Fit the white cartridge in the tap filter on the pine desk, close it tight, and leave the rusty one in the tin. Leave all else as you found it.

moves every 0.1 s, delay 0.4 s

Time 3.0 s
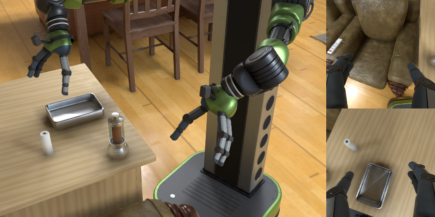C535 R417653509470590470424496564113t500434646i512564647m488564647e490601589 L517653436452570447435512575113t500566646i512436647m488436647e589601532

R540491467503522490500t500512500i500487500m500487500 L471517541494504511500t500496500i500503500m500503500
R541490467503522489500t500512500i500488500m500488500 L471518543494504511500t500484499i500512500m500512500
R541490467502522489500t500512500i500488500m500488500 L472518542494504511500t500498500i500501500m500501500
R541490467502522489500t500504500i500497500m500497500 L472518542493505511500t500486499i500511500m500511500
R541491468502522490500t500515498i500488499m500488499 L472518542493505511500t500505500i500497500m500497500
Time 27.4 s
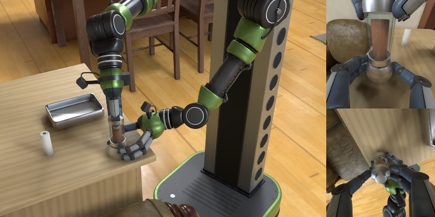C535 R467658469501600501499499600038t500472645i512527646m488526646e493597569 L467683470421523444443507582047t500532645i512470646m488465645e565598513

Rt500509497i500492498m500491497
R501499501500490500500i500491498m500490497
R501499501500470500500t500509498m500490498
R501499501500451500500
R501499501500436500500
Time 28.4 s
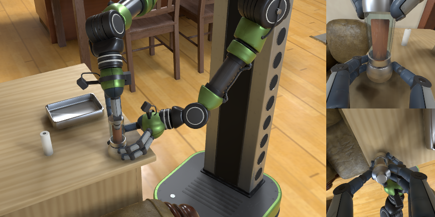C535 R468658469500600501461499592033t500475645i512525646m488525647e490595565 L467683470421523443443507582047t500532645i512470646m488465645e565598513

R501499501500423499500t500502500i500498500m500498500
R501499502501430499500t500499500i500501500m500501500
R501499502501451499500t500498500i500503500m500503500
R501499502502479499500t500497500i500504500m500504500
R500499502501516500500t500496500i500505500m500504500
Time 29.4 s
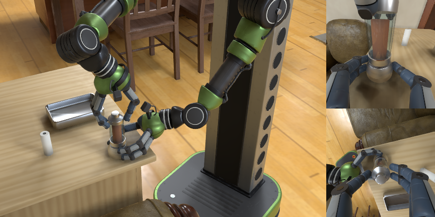C535 R468658469500600500403500475042t500470645i512529647m488529647e482583545 L467683470421523444443507582047t500532645i512470646m488465645e565598513

R502498500499576499500
R501498500498576500500t500505500i500495500m500495500
R501498500498574500500
R500498499498568501500t500505500i500495500m500495500
R501498498497549501500t500504500i500495500m500495500
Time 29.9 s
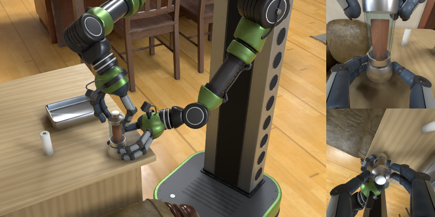C535 R467658469500600502425499567046t500468646i512531647m488531647e488593561 L467683470421523444443507582047t500532645i512470646m488465645e565598513

R501498498498525501500t500504499i500498499m500498499
R501499500499491501500t500509497i500494498m500493498
R501499500500463500500t500514495i500490497m500487496
R501499501500442500500i500489497
R501499500499431500500t500514495i500488497m500485496
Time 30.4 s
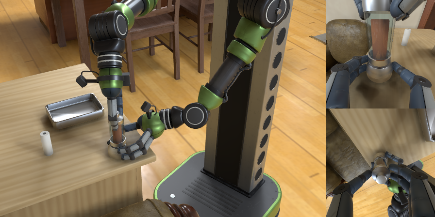C535 R467658469501600501504499600036t500473646i512526647m488527647e494597569 L467683470421523444443507582047t500532645i512470646m488465645e565598513

R502499500498426499500t500514496
R502498501498424499500
R502498501499423499500m500487497
R501499501500423499500t500512496i500491497m500489497
R501499502500422499500t500505499i500496499m500495499
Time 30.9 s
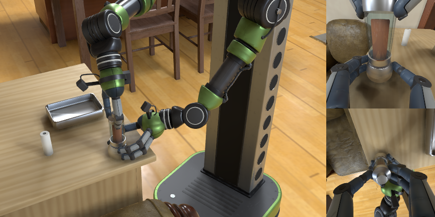C535 R467658469499600501450498587033t500475644i512524646m488526646e489594563 L467683470421523443443507582047t500532645i512470646m488465645e565598513

R501499502501424499500t500499500i500501500m500501500
R501498503501441498500t500499500i500502500m500502500
R501498502502466499500t500498500i500504500m500504500
R501499502501502499500t500497500i500505500m500505500
R501499501501535500500m500503500
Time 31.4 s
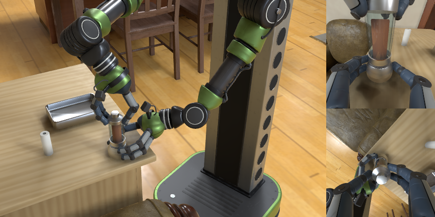C535 R467658469499600499400499501034t500474645i512524646m488526646e482585547 L467683470421523443443507582047t500532645i512470646m488465645e565598513

R501499501500559500500t500498500m500502500
R501499501500571499500t500498500i500502500
R501498501500575499500m500501500
R501498501499576499500
R501498501499576499500i500501500
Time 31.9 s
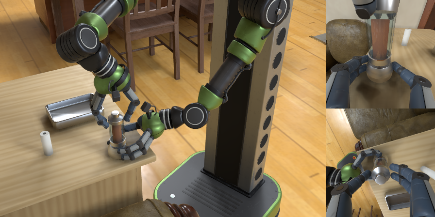C535 R468658469500600500401500484043t500470645i512529646m488530646e482585547 L467683470421523444443507582047t500532645i512470646m488465645e565598513

R501499500499576499500t500501501i500499501m500498501
R501499500498575500500t500504501i500496501m500495501
R501499499498573500500m500495500
R501498499497558501500t500505500i500495500m500494500
R501498498497536501500t500502499i500498499m500497499
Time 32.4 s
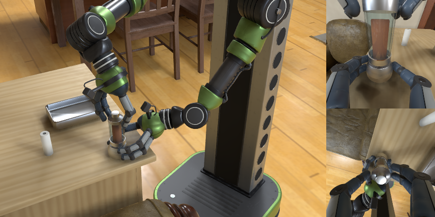C535 R467658469500600502434499575045t500468645i512530646m488531646e489594563 L467683470421523444443507582047t500532645i512470646m488465645e565598513

R501498499498504501500t500507498i500495499m500494499
R501499500500473501500t500512496i500491497m500489497
R501499500500449500500t500515495i500489497m500486496
R501499500500435500500i500489497
R501498500499427499500t500514496i500488497m500486496
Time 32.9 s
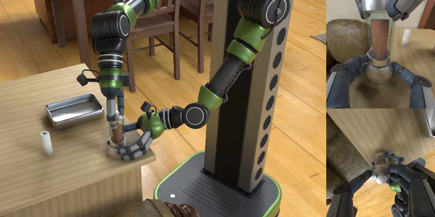C535 R467658469501600500507500600036t500473645i512526647m488527647e494597569 L467683470421523444443507582047t500532645i512470646m488465645e565598513

R501498501499424499500
R502498501499423499500
R501498501499423499500
R501498501500423499500t500508498i500494499m500492498
R501498502500423499500t500501500i500499500m500499500
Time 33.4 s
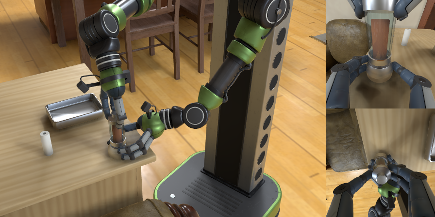C535 R467658469499600501440498580032t500475644i512524646m488525647e488594562 L467683470421523443443507582047t500532645i512470646m488465645e565598513

R501498502501433499500t500499500i500501500m500501500
R502498503501455498500t500498500i500503500m500503500
Rt500497500i500504500m500504500
Rt500497500i500505500m500504500
R501499502501497500500t500497500
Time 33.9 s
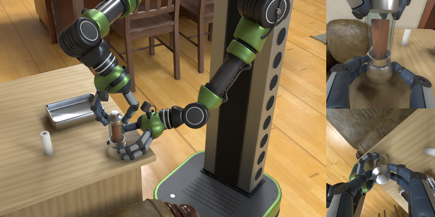C535 R467658469499600499401499489034t500474645i512524646m488526647e482583545 L467683470421523443443507582047t500532645i512470646m488465645e565598513

Ri500503500m500502500
Rt500498500
Rm500501500
R500499501500510501500t500499501i500501500
R500499501500532501500
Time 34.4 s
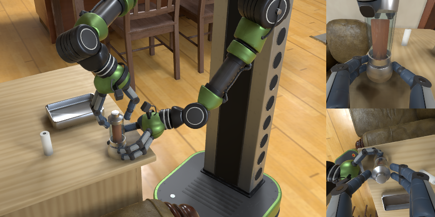C535 R468657470501600500408501461043t500470645i512529646m488530647e481580542 L467683470421523443443507582047t500532645i512470646m488465645e565598513

R500500501500553500500
R500500501500567500500
R501499501500573499500
R501498501499575499500
R501498500499576499500
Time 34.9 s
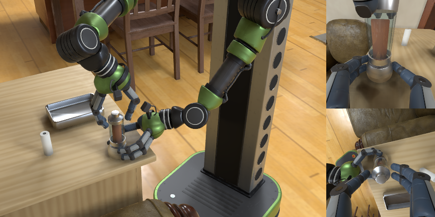C535 R468657469499600500403499477046t500468646i512531646m488531647e482584546 L467683470421523444443507582047t500532645i512470646m488465645e565598513

R501499500499576499500
R501499500498575500500t500506500i500495500m500495500
R501499500498573500500
R501498499498565501500t500506500m500495500
R501498498497545501500t500501500i500499500m500499500
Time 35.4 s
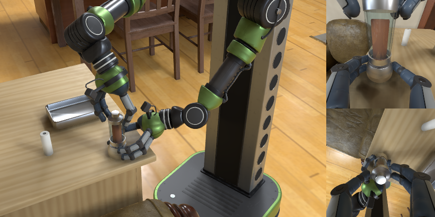C535 R467658469500600502427499569046t500468646i512531646m488531647e488594562 L467683470421523444443507582047t500532645i512470646m488465645e565598513

R501498499498518501500t500505498i500498499m500497499
R501499500499485500500t500511496i500493498m500492497
R501499501500458500500t500516494i500489497m500487496
R501499501500440500500t500514495i500489497
R501499501499431500500t500514496i500489498m500487497
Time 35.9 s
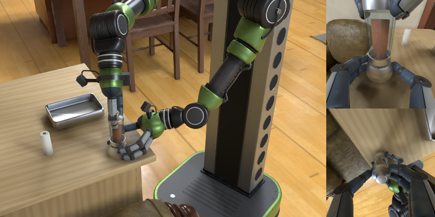C535 R467657469500600501504499600037t500473646i512527646m488528647e494597569 L467683470421523444443507582047t500532645i512470646m488465645e565598513

R501499501498427499500i500489497
R501498501499425499500
R501499501499425499500
R502498501500430499500
R502496501500450498500
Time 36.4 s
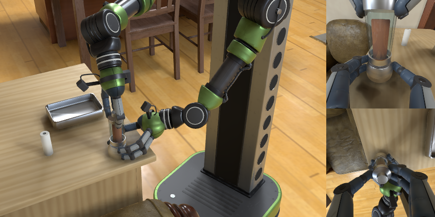C535 R467658469499600501446499584032t500476644i512525646m488526646e489594563 L467683470421523443443507582047t500532645i512470646m488465645e565598513

R502494501
R501494502
hold
hold
hold
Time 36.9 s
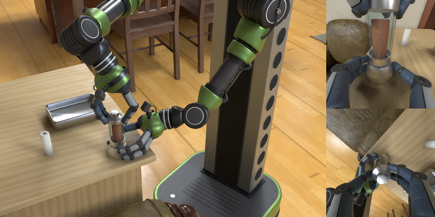C535 R468657469500600499401500512032t500476644i512524646m488526646e483587551 L467683470421523444443507582047t500532645i512470646m488465645e565598513

hold
R500496501500502500500
R500491501500505500500
R500482501500510500500
R500474501500516500500
R500467500500520500500
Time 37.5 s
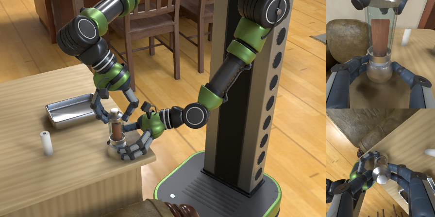C535 R468656470501600500400501506032t500476644i512524646m488526646e483587550 L467683470421523444443507582047t500532645i512470646m488465645e565598513

R499464500500523500500
R497463502500525500500
R493465504500526500500
R482474512500525500500
R469485519500525500500
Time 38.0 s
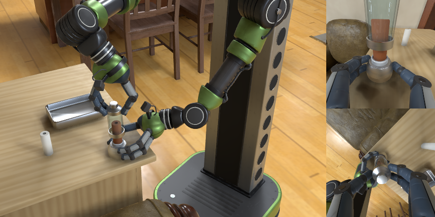C535 R467648469500600500403500524032t500476644i512524646m488526646e484589554 L467683470421523444443507582047t500532645i512470646m488465645e565598513

R459502525500524500500
R454516527500522500500
R455530526500520500500
R459539524500517500500
R467542520500514501500
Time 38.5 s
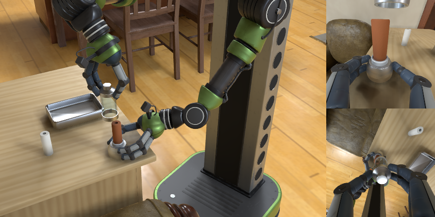C535 R461637473500600500417500555032t500476644i512524646m488526646e484592561 L467683470421523444443507582047t500532645i512470646m488465645e565598513

R475541516500511501500
R483538511500509501500
R489536508500507501500
R494533505500505501500
R497530503500504501500
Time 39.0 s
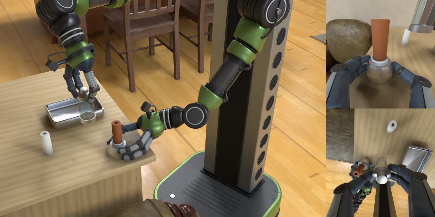C535 R444650482501600500433501574032t500476644i512524646m488526646e481594567 L467683470421523444443507582047t500532645i512470646m488465645e565598513

R499524501
R501517501t500510497i500492498m500490498
R501509501t500504499i500497499m500497499
R501504501t500499500i500501500m500501500
Rt500498500i500502500m500502500
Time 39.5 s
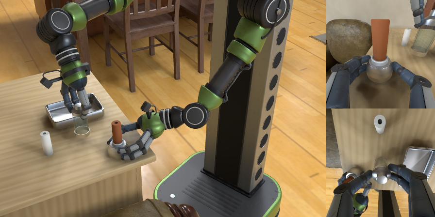C535 R440664484500600500439500580032t500476644i512524646m488526646e480594567 L467683470421523444443507582047t500532645i512470646m488465645e565598513

Rt500497500i500503500m500503500
Rt500496500i500504500m500504500
hold
Rm500502500
Rt500498500
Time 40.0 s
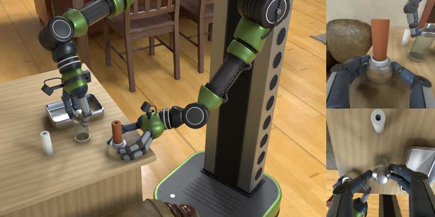C535 R440667484500600500440500580037t500473645i512526646m488528647e480594567 L467683470421523444443507582047t500532645i512470646m488465645e565598513

Rt500498501i500501501
hold
Rt500498501
Rt500499500i500501500
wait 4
R501499500
hold
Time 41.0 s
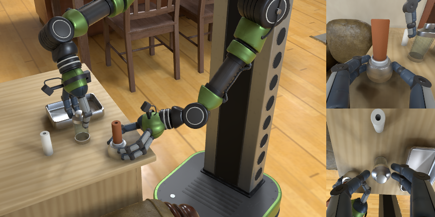C535 R440667484500600500440500580047t500467645i512532647m488531647e480594567 L467683470421523444443507582047t500532645i512470646m488465645e565598513

hold
R501493500499500500500t500498500i500501500m500502500
R502486501499499501500
R502473501498498502500
R503463501496496503500t500504500i500496500m500496500
R511460497493493505500i500497499m500497499
R521466494491490508500t500503500i500497500m500497500
R532477491489488510500t500504499i500496499m500497499
R540488489488486511500t500510498i500492499m500492499
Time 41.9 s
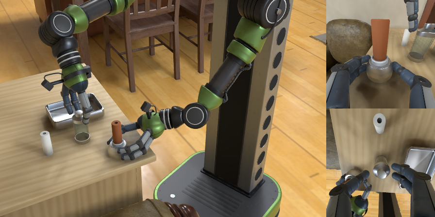C535 R441661484498600498439501579048t500466645i512532647m488532647e481595569 L467683470421523444443507582047t500532645i512470646m488465645e565598513

R543495487487486512500t500503500i500498500m500499500
R544499487486485512500t500498501i500502501
R542500487487486512500m500503501
R540500488487487511500
R534500490489489509500i500501500
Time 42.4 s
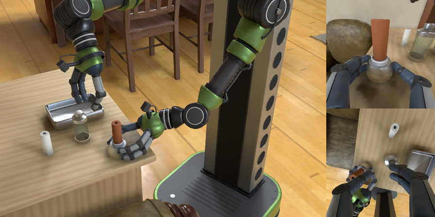C535 R452652480487598482427502568032t500476644i512524646m488525646e490599576 L467683470421523444443507582047t500532645i512470646m488465645e565598513

R528500492491491507500
R520500494493493505500
R514500496496495503500
R508500498497497502500
hold
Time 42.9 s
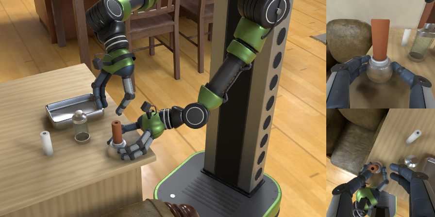C535 R466652475478591464416501554040t500471646i512528647m488528647e497601584 L467683470421523444443507582047t500532645i512470646m488465645e565598513

R502499501
hold
hold
hold
R500504500t500501500i500499500
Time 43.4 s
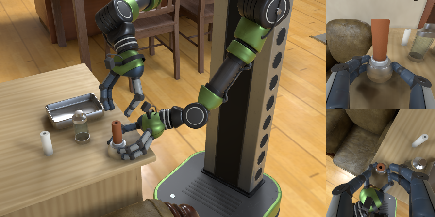C535 R469652473477588460414500550040t500471646i512528647m488528647e498601586 L467683470421523444443507582047t500532645i512470646m488465645e565598513

R500509498m500499500
R499517496
R498522495
R497525495
R497524495t500504500i500496500m500496500
R497519496t500505500i500495500m500495500
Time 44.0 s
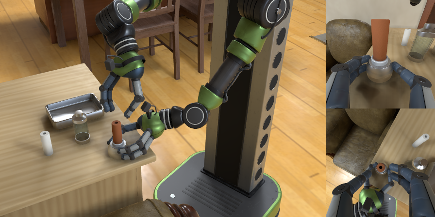C535 R469655473477588460414500550039t500472646i512527647m488528647e498601585 L467683470421523444443507582047t500532645i512470646m488465645e565598513

R499514497t500505500i500495500m500495500
Rt500505500i500495500m500495500
Rt500505500i500495500m500495500
Rt500505500i500495500m500495500
R500500501t500505500i500495500m500495500
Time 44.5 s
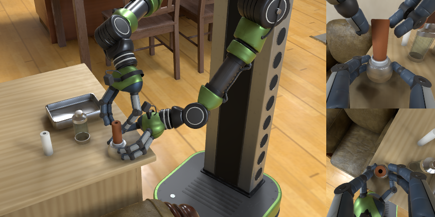C535 R468663471477588459414500550030t500476646i512523647m488523647e496600582 L467683470421523444443507582047t500532645i512470646m488465645e565598513

Rt500505500i500495500m500495500
Rt500501500i500499500m500495500
Rt500503499i500498499m500499499
Rt500506497i500495498m500497498
Rt500510496i500493498m500495498
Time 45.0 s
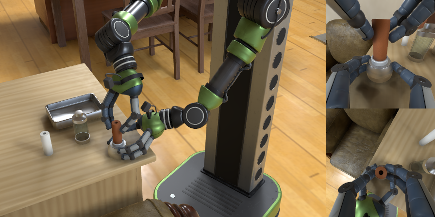C535 R468664471477588459414501550018t500482646i512518647m488517647e496600582 L467683470421523444443507582047t500532645i512470646m488465645e565598513

Ri500493498m500494498
R501496501
R501489501
R500480501
R500472502m500493498
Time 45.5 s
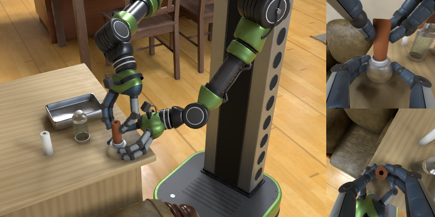C535 R468664471477588459414501550016t500484645i512517647m488517646e496600582 L467683470421523444443507582047t500532645i512470646m488465645e565598513

R495468507500502500500
R488467516501504500500
R478468528501507500500
R468471540500510500500
R460478549500513500500
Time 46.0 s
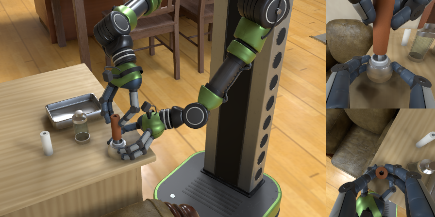C535 R468657471477588459414501551016t500484645i512517647m488517646e497600583 L467683470421523444443507582047t500532645i512470646m488465645e565598513

R456487555500514500500
R454498557500515500500
R454508557500515501500
R455517555501515501500
R458524551501514501500
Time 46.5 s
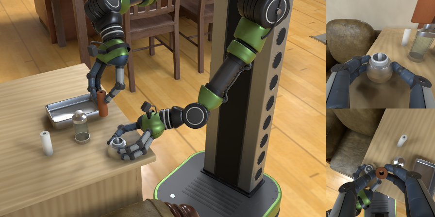C535 R455647486472589463421501561016t500484645i512517647m488517646e499602593 L467683470421523444443507582047t500532645i512470646m488465645e565598513

R463526546501512501500
R469526539500510501500
R477521530500508501500
R484516521
R491510513501504500500
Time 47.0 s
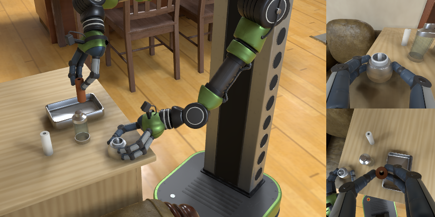C535 R437653507466589469434501575016t500484645i512517647m488517646e505602600 L467683470421523444443507582047t500532645i512470646m488465645e565598513

hold
R499502503
hold
R500500501
hold
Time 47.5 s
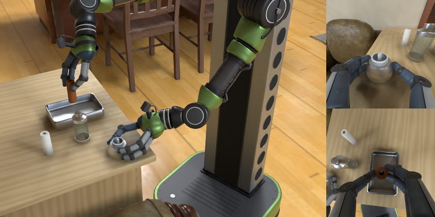C535 R430659515463589472440500580016t500484645i512517647m488517646e506602601 L467683470421523444443507582047t500532645i512470646m488465645e565598513

hold
R501504501
R501510501
R501518500
R501524500
R501525500t500507498i500492497
R501523500
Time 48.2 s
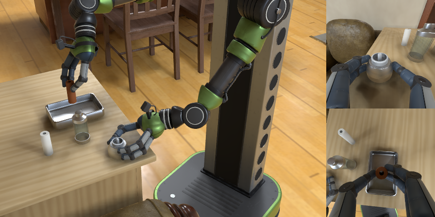C535 R430661516463589473441500580016t500484645i512517647m488517646e506602600 L467683470421523444443507582047t500532645i512470646m488465645e565598513

R501518501
R501512501t500506498i500495498m500495498
R501507501t500502499i500498499m500499499
Rt500499500i500501500m500501500
Rt500498500i500502500m500502500
